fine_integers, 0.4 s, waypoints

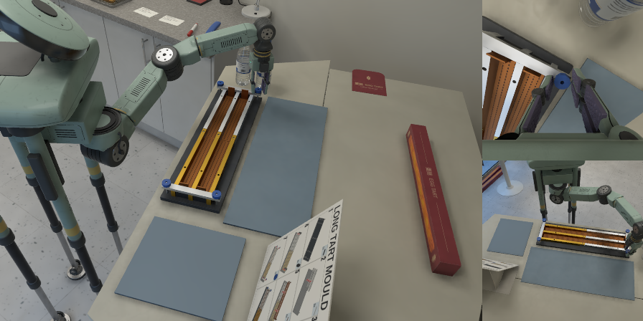R 731 396 74, 0 0 -100, 97 23 0, 33. Base. Camera 598 -910 933, 5 72 -69, 100 -1 5
73100,39585,7379,19431,24654,9,3291,0,0,0

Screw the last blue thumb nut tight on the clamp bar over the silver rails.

73081,39604,7363,6715,30684,19,3295,1,-2,0
